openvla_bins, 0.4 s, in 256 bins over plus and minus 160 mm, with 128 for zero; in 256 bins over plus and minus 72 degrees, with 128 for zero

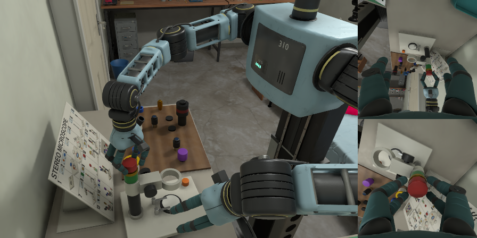R -140 124 762, -2 81 59, -75 38 -54, 37, tips 19 -27 131, 19 26 131, -19 27 131, -19 -27 131. L 58 178 546, -26 39 88, -89 26 -38, 112, tips 19 66 131, 19 -66 131, -19 -66 131, -19 66 131. Base. Camera 811, 1 -81 -59

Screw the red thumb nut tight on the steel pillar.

128 127 128 128 121 123 85 128 128 128 128 128 128 128 128 128 128 128 128 128 128 128 128 128 128 255 128 128 128 128 128 128 128 128 128 128 128 128 128 128 128
